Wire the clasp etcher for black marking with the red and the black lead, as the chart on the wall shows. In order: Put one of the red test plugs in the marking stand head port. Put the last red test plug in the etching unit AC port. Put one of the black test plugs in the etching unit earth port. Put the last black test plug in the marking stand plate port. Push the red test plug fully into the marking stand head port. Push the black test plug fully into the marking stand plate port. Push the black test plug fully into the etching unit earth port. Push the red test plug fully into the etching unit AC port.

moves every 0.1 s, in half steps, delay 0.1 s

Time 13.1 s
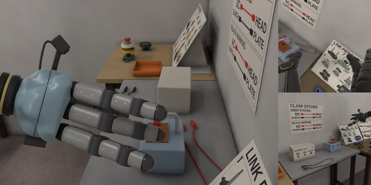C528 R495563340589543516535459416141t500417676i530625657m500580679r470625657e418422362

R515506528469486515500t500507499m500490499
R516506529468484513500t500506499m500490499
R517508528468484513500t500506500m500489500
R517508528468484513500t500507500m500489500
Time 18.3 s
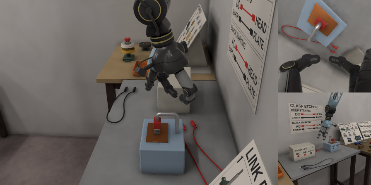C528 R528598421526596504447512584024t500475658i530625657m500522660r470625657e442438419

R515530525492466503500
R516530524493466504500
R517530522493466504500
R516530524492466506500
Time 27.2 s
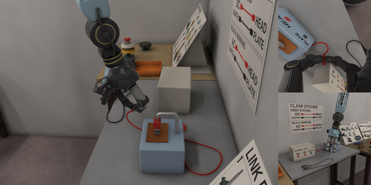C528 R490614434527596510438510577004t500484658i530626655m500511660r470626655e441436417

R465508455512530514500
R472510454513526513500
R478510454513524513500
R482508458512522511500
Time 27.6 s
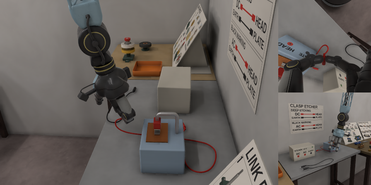C528 R484616424521597513455497589004t500484658i530626655m500511660r470626655e445437400

R484510462512518511500
R487512462512518511500
R489510459514518511500
R489510462514518511500
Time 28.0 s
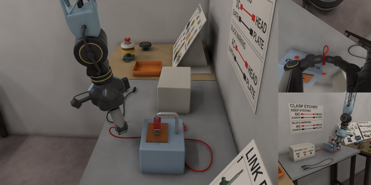C528 R481618416515597519469487594004t500484658i530626655m500511660r470626655e448439382

R491512461514518511500
R494512463514516511500
R494512466516516512500
R495514465517518514500
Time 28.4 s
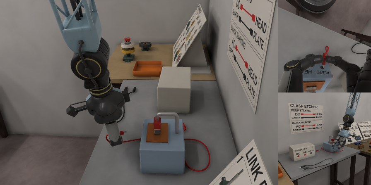C528 R479620408510596527483475595004t500484658i530626655m500511660r470626655e449445360

R497518463519520515500
R499516469520520517500e493546393
R501512479519518515500
R504510487516516512500
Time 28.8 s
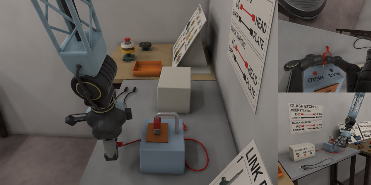C528 R479624402504592539501461592004t500484658i530626655m500511660r470626655e448454339

R504508493510512510500
R503504497507506507500
R503502500
hold
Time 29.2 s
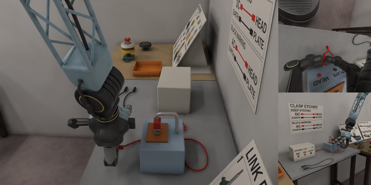C528 R479625401502590543508457590004t500484658i530626655m500511660r470626655e447458332

R499500499501502499500
hold
hold
hold
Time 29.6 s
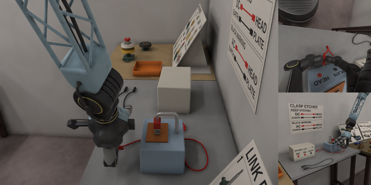C528 R479625401502590544508456589004t500484658i530626655m500511660r470626655e447458331

R514506491500498503500
R527508481500498506500
R532508481500498506500
R527504490499498504500
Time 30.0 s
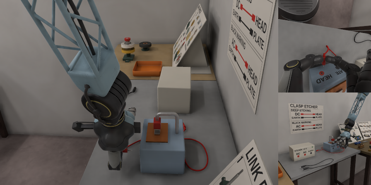C528 R484626398499590544509456589004t500484658i530626655m500511660r470626655e449460332

R515500495
hold
hold
hold
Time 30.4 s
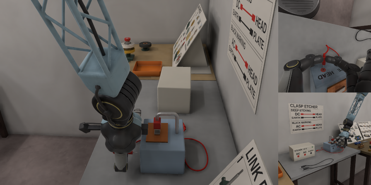C528 R486626397498590544509457590004t500484658i530626655m500511660r470626655e450460333

R504502501
R508500500
R510500498
R513500498
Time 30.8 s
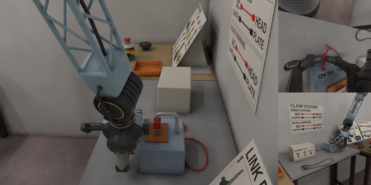C528 R487626397498590544509457590004t500484658i530626655m500511660r470626655e450460333

R511500500
R510500498
R508500500
R508500500
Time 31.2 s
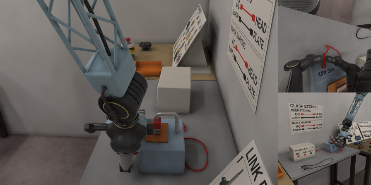C528 R489626397498590544509457590004t500484658i530626655m500511660r470626655e451461334

R510500498
R510500498
R508500500
hold
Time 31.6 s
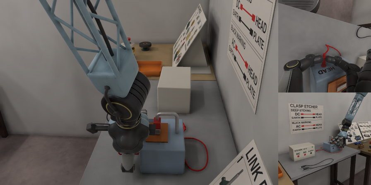C528 R490626397498590544509457590004t500484658i530626655m500511660r470626655e451461334

R507498498501502499500
hold
R506500500500500500500
hold
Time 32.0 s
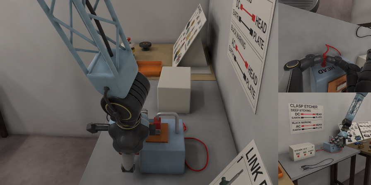C528 R491626397498590544509456589004t500484658i530626655m500511660r470626655e451461333

hold
R504500499t500505497m500490495
R503500500t500502499m500497498
Rt500499500m500501500
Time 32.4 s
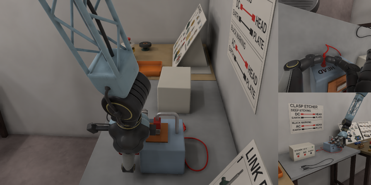C528 R491626397498590544509456589004t500484658i530626655m500511660r470626655e451461333

hold
Rt500499500m500501500
Rt500498500m500502500
Rt500496500m500504500
Rt500493500m500507500
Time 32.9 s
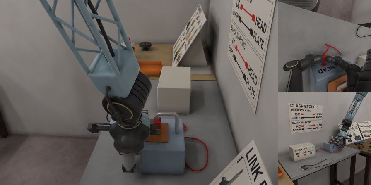C528 R491626397498590544509456589007t500483658i530626655m500513660r470626655e451461334

Rt500491500i500499501m500510500r500499501
Rt500494500
hold
hold
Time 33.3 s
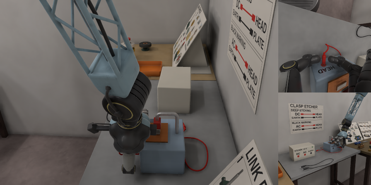C528 R491626397498590544509456589024t500475658i530625656m500522660r470625656e451461334

Rt500499500
hold
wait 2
R500478489t500501500
R500458480499500499500m500499500
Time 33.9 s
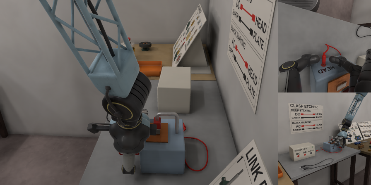C528 R491625396498590544509456589026t500474658i530625656m500523660r470625656e450460333

R496452490491498492500
R492460509483492483500
R492460526478486479500
R491456536478482476500
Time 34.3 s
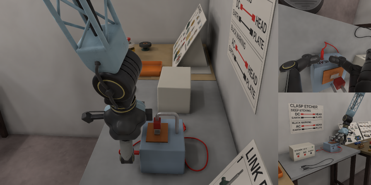C528 R490615397506594535500465594024t500475658i530625656m500522660r470625656e444447344

R491454541480478478500
R492456545480474481500
R498458545480472483500
R501460545481472485500
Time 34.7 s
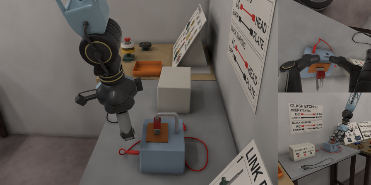C528 R489606406515596523478481596024t500475658i530625656m500522660r470625656e438434366

R506464545483472486500
R512470545483470486500e476472588
R521476545483468489500e482482580
R528480543483468492500e490490574
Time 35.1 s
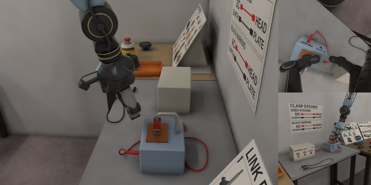C528 R491599416521597515455496589024t500475658i530625656m500522660r470625656e433427384

R537488542484468493500e501498562
R543496539484466496500e515508551
R554506536486464497500
R563514533489464500500
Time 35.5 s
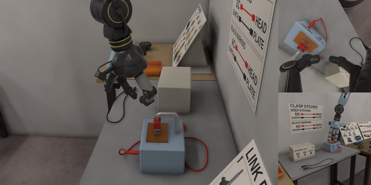C528 R501598424521597509433507574024t500475658i530625656m500522660r470625656e436429394

R568526530490466504500
R574532527492466506500
R575538526494464506500
R574542521496464507500
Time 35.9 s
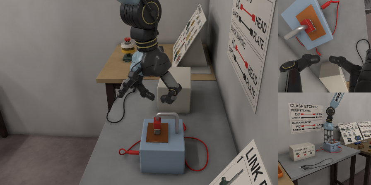C528 R516605431514599508416508553024t500475658i530625656m500522660r470625656e450441392

R570546517497466509500
R564548517499466510500
R555546517500466511500
R547544515500466511500
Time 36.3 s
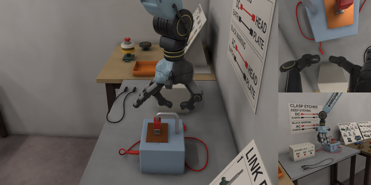C528 R530615435504600508404501529024t500475658i530625656m500522660r470625656e466458385

R533540512502470510500
R520534508503476508500
R510526504502482507500
R504518504501486504500
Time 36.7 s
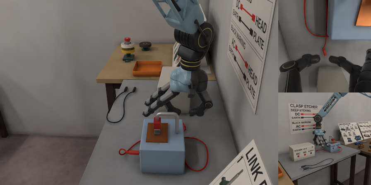C528 R535622436495599509401494510024t500475658i530625656m500522660r470625656e474472380

hold
R500502500
R499500499500500500500
R500500500
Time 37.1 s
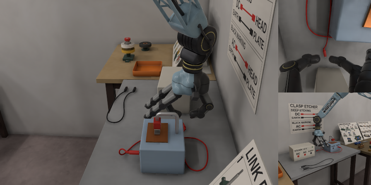C528 R535623437494599509400493507024t500475658i530625656m500522660r470625656e475473380

hold
hold
hold
R500520503500502500500
R499538504500504500500
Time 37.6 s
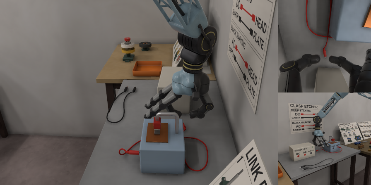C528 R535624437494599509400493507024t500475658i530625656m500522660r470625656e475474380

R499548507500504500500
R500546506500504500500
R499536504
R497526503
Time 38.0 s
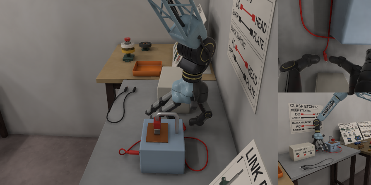C528 R535634438493599509401493510024t500475658i530625656m500522660r470625656e479481383

R499512501
hold
hold
R499504499t500502500m500496500
Rt500504501m500495500
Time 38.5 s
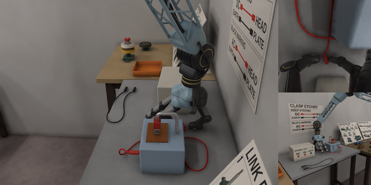C528 R535636438494599509401493510023t500476657i530625656m500522660r470625656e479481383

Rm500495500
Rm500495500
R497504500t500503501m500495500
Rt500503500m500495500
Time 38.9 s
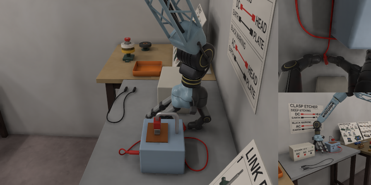C528 R535636438494599509401493510014t500479658i530625656m500516660r470625656e479481383

Rt500503500m500495500
Rt500504500m500495500
Rm500499500
Rt500503498i500497503m500492495r500497503
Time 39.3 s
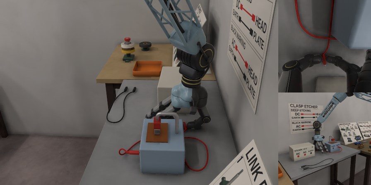C528 R535636438494599509401493510007t500482657i530625656m500512661r470625656e479481383

Rt500506496i500493506m500487492r500493506
Rt500503498i500493506m500491495r500493506
Rt500502500i500494505m500495498r500494505
Ri500495503r500496503
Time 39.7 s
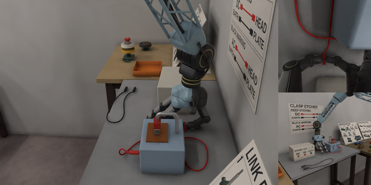C528 R535636438494599509401493510005t500483657i530619662m500511659r470619662e479482383

Rr500497502
Ri500499501
R499502499
R499492499
R500482497
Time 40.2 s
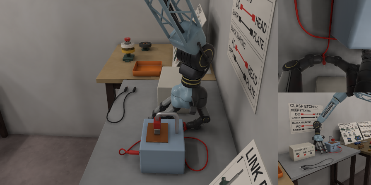C528 R535635438494599509401493510005t500482657i530616664m500510660r470615664e479481383

R501468499
R501458499t500504498i500500499m500495498
R501458499m500494497r500499501
R501466499t500505498i500498501m500493497r500498501
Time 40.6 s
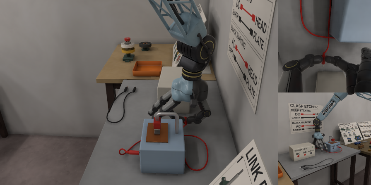C528 R535628438494599509401493510004t500482658i530615664m500510660r470615664e476476381

R501480499
Rt500506497i500497503m500491496r500497502
Rt500507496i500496503m500490495r500498502
hold
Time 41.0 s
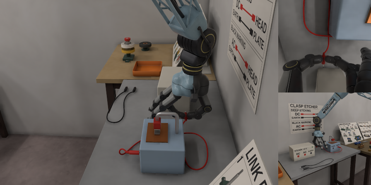C528 R535625438494599509401493510004t500483658i530613666m500510660r470613666e476475381

Rt500508496i500508494m500489494r500507495
Ri500513490r500512490
Ri500512490
Ri500507493r500509492
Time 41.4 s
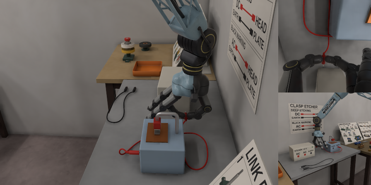C528 R535625438494599509401493510004t500483658i530622659m500510661r470622659e476475381

hold
hold
Ri500501500
hold
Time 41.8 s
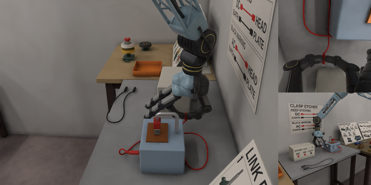C528 R535625438494599509401493510004t500483658i530626655m500510661r470626655e476475381

hold
hold
R497494500501508496500
R493488502501516490500
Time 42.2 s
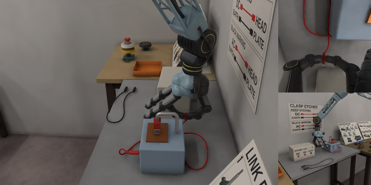C528 R535625438495599510401494512004t500483658i530626656m500510661r470626655e475474381

R482486505501522487500
R470488510503526486500
R458490512505530486500
R447490518507532484500
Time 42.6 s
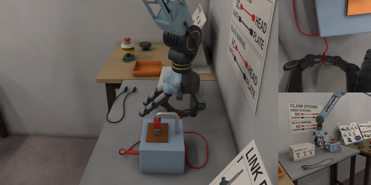C528 R529623440507599512405503531004t500483658i530626656m500510661r470626655e469463387

R440492522507534484500
R434494528507534487500
R434496531508534491500
R437498531510536493500
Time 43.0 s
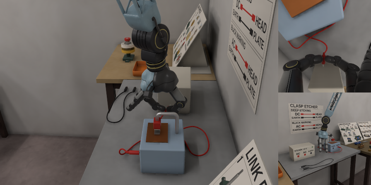C528 R516621446520597515417509555004t500483658i530626656m500510661r470626655e459451406

R441500535510536496500
R444500541511534497500
R454500545511532500500
R460500547514532503500
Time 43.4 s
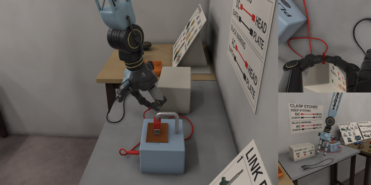C528 R504621454526595518434504575004t500483658i530626656m500510661r470626655e451447423

R467502551517532505500
R474502553517532508500
R481500557519530510500
R487500560519528510500
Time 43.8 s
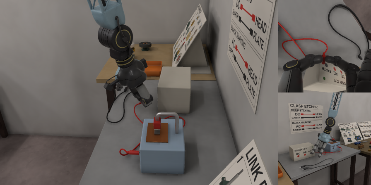C528 R498621466526594523455490589004t500483658i530626656m500510661r470626655e450448426

R494502558520528511500
R498502559524528512500
R502502558526526514500
R502504555526524514500
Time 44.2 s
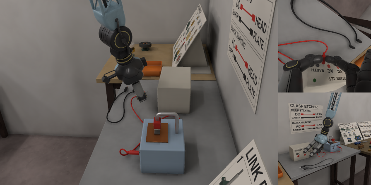C528 R498622479524591533477472593004t500483658i530626656m500510661r470626655e455452421

R505504552526522514500
R506506548527520515500
R508506541529520516500
R509508534529520516500
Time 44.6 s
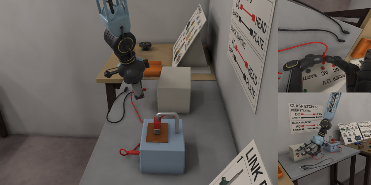C528 R499623490520587546496454589004t500483658i530626656m500510661r470626655e466460409

R509508522526516514500
R509506514521514512500
R507506507519510510500
R506506503514506508500
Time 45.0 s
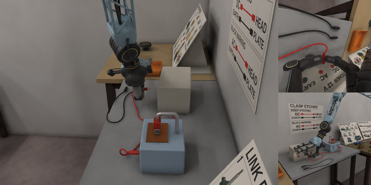C528 R500624494518581556511442580004t500483658i530626656m500510661r470626655e474472394

hold
hold
R497500500503500500500
hold
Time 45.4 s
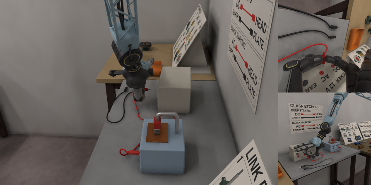C528 R501625494517579559514439578004t500483658i530626656m500510661r470626655e476475389

hold
hold
R514504497500502497500
R528508494500506497500
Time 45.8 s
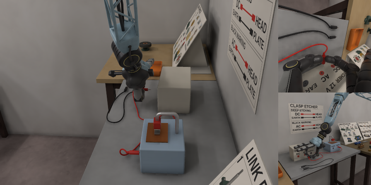C528 R502625494518579559514438578004t500483658i530626656m500510661r470626655e477476388

R530506495
R525502497
R514500497
hold
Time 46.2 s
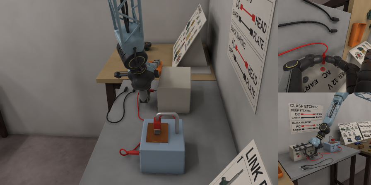C528 R507626493520578559515438577004t500483658i530626656m500510661r470626655e477477387

hold
R504500499
R510500498
R511500497
R511500497
